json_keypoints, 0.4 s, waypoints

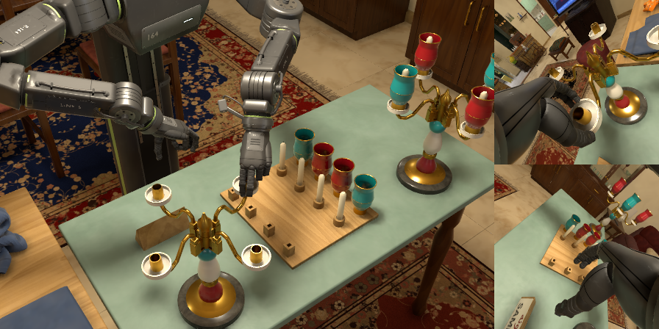R 364 -204 251, 0 0 -100, 34 94 0, 68, tips 13 -1 105, 20 79 106, 5 80 105, -9 34 56, -18 33 50. L 588 -185 287, -2 -5 -100, -66 75 -3, 49, tips 14 -9 105, 20 -71 106, 5 -69 105, -9 -36 47, -18 -35 43. Base. Camera 1187 -771 1090, -53 52 -67, 70 71 -1
{"right": {"points": [364.1, -203.7, 370.8, 349.0, -245.1, 250.8, 378.8, -162.6, 250.7], "thumb": [12.6, -0.7, 104.7], "index": [20.1, 79.4, 105.7], "middle": [5.5, 79.8, 105.2], "ring": [-8.5, 33.6, 55.6], "little": [-18.2, 32.9, 50.1]}, "left": {"points": [589.9, -178.9, 406.6, 565.0, -159.4, 285.9, 610.4, -210.8, 287.7], "thumb": [13.8, -8.8, 104.5], "index": [19.7, -70.7, 105.7], "middle": [5.1, -69.4, 105.2], "ring": [-8.7, -36.0, 46.9], "little": [-18.3, -34.9, 42.8]}, "base": [0.0, 0.0, 0.000]}

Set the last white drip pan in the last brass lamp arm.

{"right": {"points": [364.1, -203.7, 370.8, 349.0, -245.2, 250.9, 378.8, -162.7, 250.7], "thumb": [12.7, -0.6, 104.7], "index": [20.1, 79.6, 105.6], "middle": [5.4, 80.0, 105.3], "ring": [-8.7, 33.4, 55.1], "little": [-18.0, 32.9, 50.2]}, "left": {"points": [589.5, -179.4, 396.5, 569.4, -165.5, 275.9, 605.0, -205.7, 277.3], "thumb": [14.8, -21.7, 103.4], "index": [19.0, -64.5, 105.5], "middle": [5.2, -64.4, 104.2], "ring": [-9.0, -35.4, 46.7], "little": [-17.9, -34.9, 42.7]}}
